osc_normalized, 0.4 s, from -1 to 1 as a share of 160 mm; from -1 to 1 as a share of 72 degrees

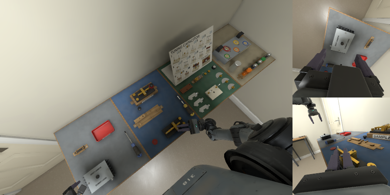R 173 -288 60, 50 87 -3, 87 -50 0, 16. L 221 325 219, 11 -9 -99, 99 14 10, 94. Base. Head -36 69. Camera 205 -33 956, 29 -22 -93, -59 -81 0

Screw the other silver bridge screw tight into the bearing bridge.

[0.019, 0.022, 0.142, -0.102, 0.048, 0.055, 0.66, 0.000, 0.000, 0.000, 0.000, 0.000, 0.000, -1.00, 0.000, 0.000, 0.000, 0.000, 0.000]
